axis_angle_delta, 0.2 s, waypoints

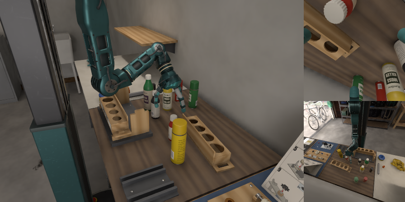R 380 34 162, 19 2 -98, -22 97 -3, 138, tips 0 -77 152, 67 39 153, -67 39 153. Base. Camera 61 -741 619, 24 85 -47, 96 -28 -1

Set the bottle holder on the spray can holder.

position: 7.0 -8.2 -3.0; rotation: 0.06 0.17 -0.98 28.2; gripper: 13.9; thumb: 0.0 0.0 0.0; index: 0.0 0.0 0.0; middle: 0.0 0.1 0.0
base: 0.0 0.0 0.0
